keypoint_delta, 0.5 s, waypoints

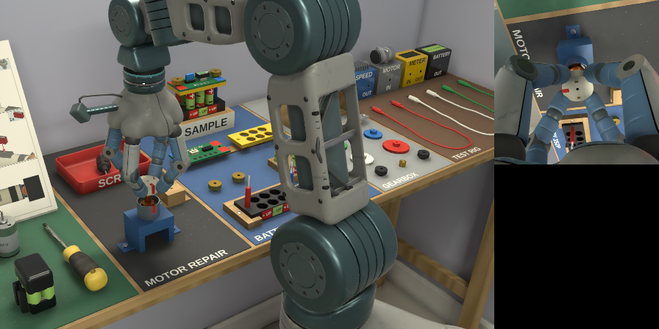R -131 525 857, 0 100 0, 28 0 96, 29, tips 0 -23 156, 24 0 157, 0 25 157, -23 0 157. Base. Camera 639, 2 49 87, 100 -5 0

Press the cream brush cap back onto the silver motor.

R500512500504500514495500486t500530481i455500465m500454465r546500464 B500500500
